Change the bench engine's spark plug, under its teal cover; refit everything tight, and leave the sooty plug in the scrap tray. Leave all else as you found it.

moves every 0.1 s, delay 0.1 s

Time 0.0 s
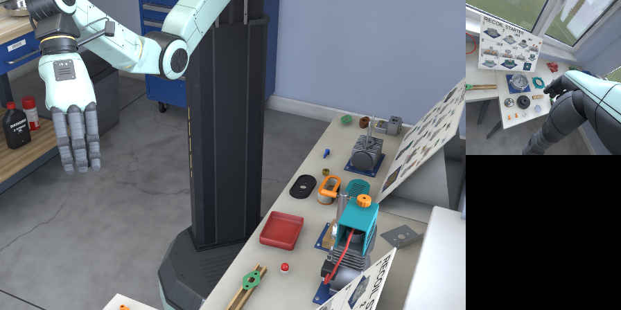C532 R433635468500600500532500405115t519487648i527625649m505626650r484626645e458627553

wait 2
Re501499501
R500501500e502497502
Re502495504
Re503494504
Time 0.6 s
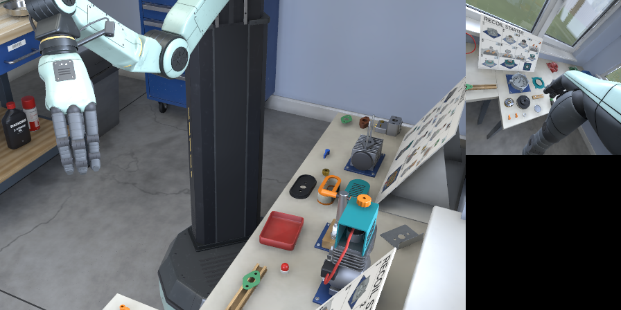C532 R432635468500600500532500405115t519487648i527625649m505626650r484626645e459625554

Re503492505
Re504491505
Re504490505
Re504490506
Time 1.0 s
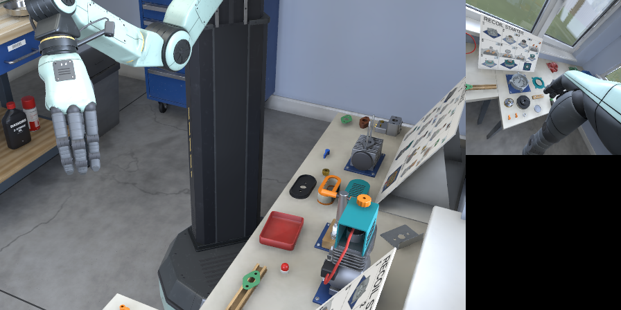C532 R432635468500600500532500405115t519487648i527625649m505626650r484626645e460622555

Re504489505
Re504489505
Re503490505
R500499500e503491504
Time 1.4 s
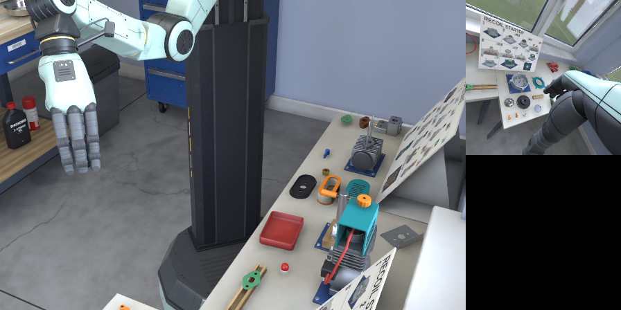C532 R432635468500600500532500405115t519487648i527625649m505626650r484626645e462617557

Re502493503
Re502494502
hold
hold
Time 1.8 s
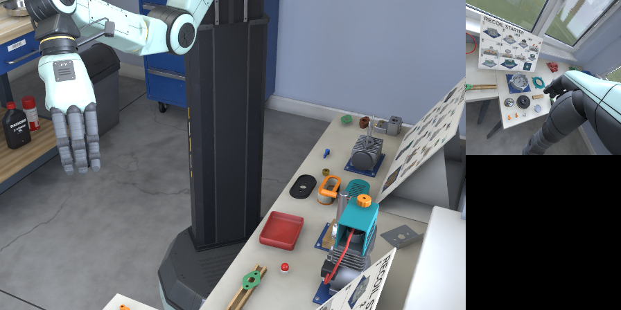C532 R432635468500600500532500405115t519487648i527625649m505626650r484626645e463613559

hold
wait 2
Rr500499500
Ri501500500m501500500r500479501
Ri503500500m502500500r500444487
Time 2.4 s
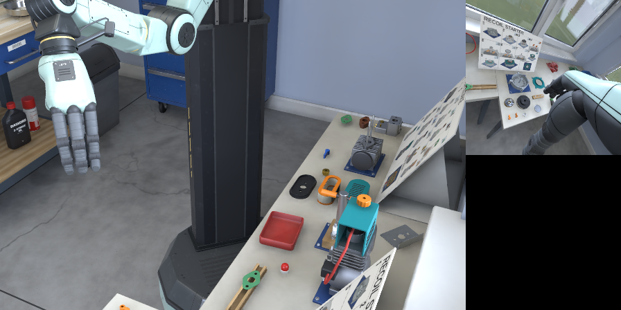C532 R432635468500600500532500405115t519487648i527625649m505626650r484621646e463614559

Rm503500500r502427452
Rr503449440
Rr502480454
Rr501497481
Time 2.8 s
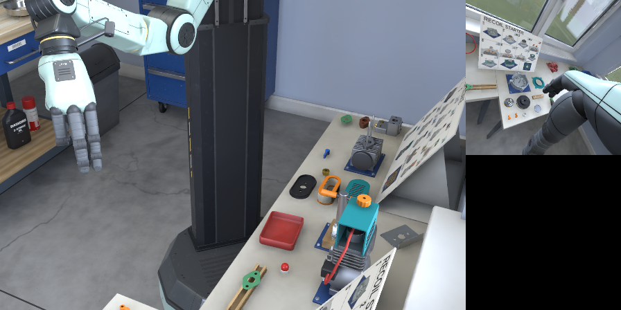C532 R432635468500600500532500405115t519487647i530625649m508626650r486549588e463614559

Rr501499492
R502500500t500501500i500496501m500499500r500500495
R511501500500501500500t500505501i500493501m500495500r500501497
R524502500500502500500t500508501i500490501m500492500
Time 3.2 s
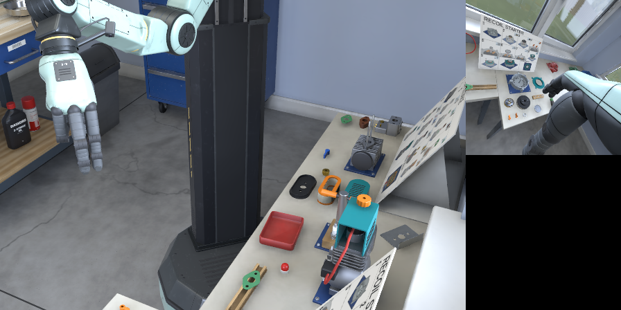C532 R433635468500600500532500405115t520488648i530623650m508625650r487548580e463614559

R540504499500503500500t500510501i501490500m500490500
R552506498500505500500t500510500i501490499m500489500
R560508498500506500500t500510500i500490500m500489500
R564508499500506500500t500510500i500490500m500489500
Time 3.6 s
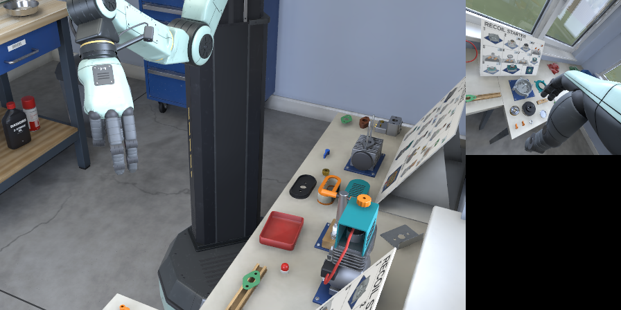C532 R452638467500600500525500403091t520500649i531609650m508612650r487548580e473621561

R565508500500506500500t500511500i500490500m500489500
R565507500500505500500t500511500i500489500m500489500
R564508501500505500500t500511500i500489500m500489500
R564508502500506499500t500510500i500489500m500489500
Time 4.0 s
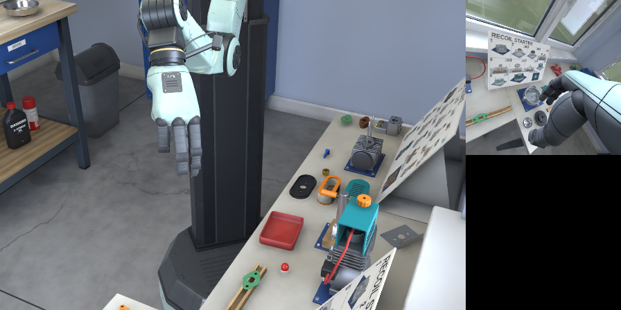C532 R481641467499600499517500401065t520513649i531596650m508598650r487548580e489630565

R564508503500506499500t500510500i500495500m500494500
R564508504501506500500t500508500i500496500m500495500
R561508505501506500500t500502500m500496500
R557507504500505500500t500499500i500499500m500499500
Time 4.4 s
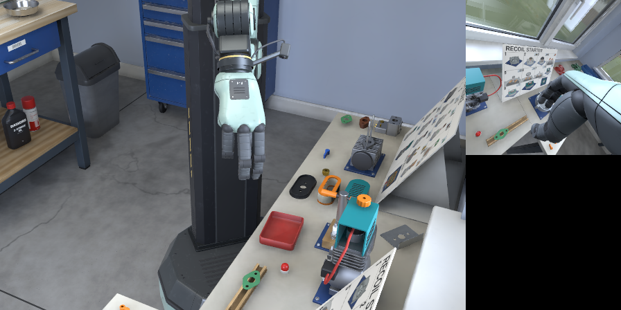C532 R513645469500600500505500400044t520525649i531587650m508588650r487548580e508636570

R553507505500505500500t500505499i500496499m500497499r500500499
R552506505500505499500t500501500i500500499m500499500r500500499
R551506506500505499500t500503500i500499500
R551507507500505500500t500499500i500502500r500500501
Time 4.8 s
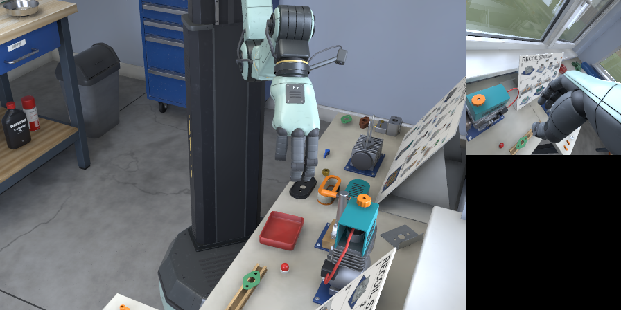C532 R537648471500600500497500400041t520526649i531585649m508587650r487548579e519637573

R550507506500504500500i500501501r500500501
R548508506500504500500
R539513505500503500500
R530517503
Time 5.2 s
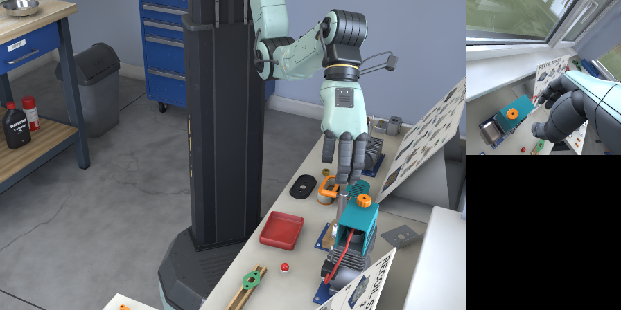C532 R558653474499600500491500400042t520526648i531587650m508587650r487548580e528636574

R522519502499500499500
R516518502
R508511501
R502503500
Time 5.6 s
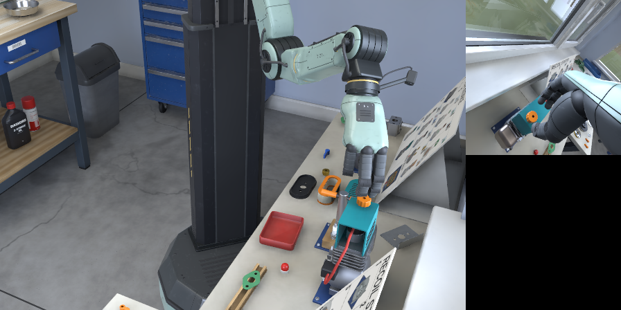C532 R565660475500600500491500400042t520526648i531587650m508587650r487548580e530637577

hold
hold
R500509500t500502500i500498500m500497500
R501517500t500504500i500497500m500498500r500500499
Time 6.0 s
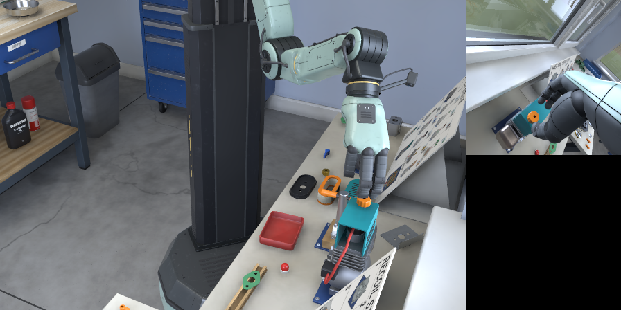C532 R565661475500600500491500400041t520526648i531586650m508586650r487548580e530638577

R501520500t500501500i500498500m500499500
R501517500t500501500i500498500m500499500
R500510500i500500499
Rr500500501
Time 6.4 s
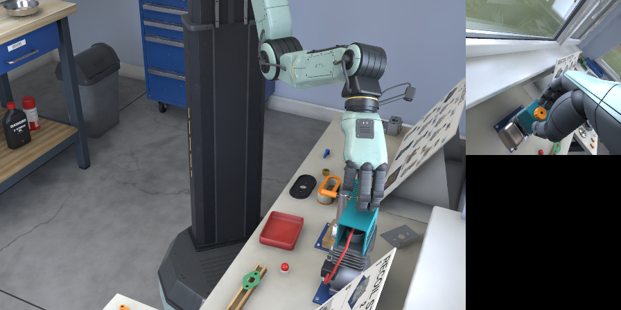C532 R565668475500600500491500400037t520528648i531583650m508584650r487548579e529639579

Ri500501500
R500500500i500499500m500498500
Rt500504500i500496500m500495500
hold
Rt500504500i500496500m500495500
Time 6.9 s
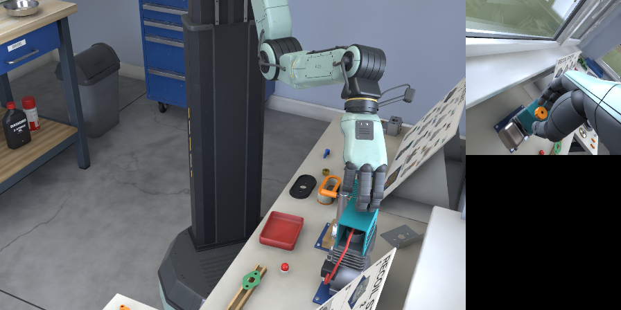C532 R565668475500600500491500400032t520530648i531582650m508581650r487548580e529639579

Rt500503500i500496500m500495500
Rt500503500m500495500
Rt499503500i500496500m500500499
Rt499504500i500496500m500501499
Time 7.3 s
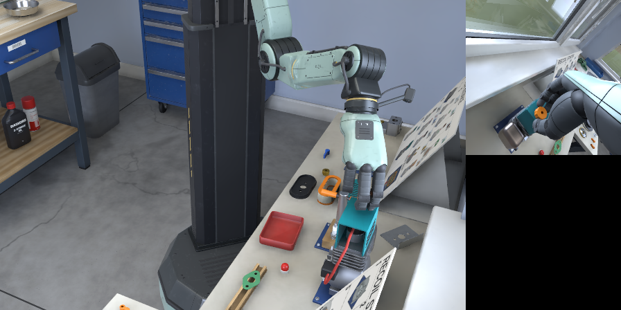C532 R565668474500600499491499400024t520534648i531578650m508577650r487548580e529639579

Rt500504500i500501500
Rt500504500
Rt500502499i499497499m500498500r500500499
Rt501508498i499492499m500495499r500500497
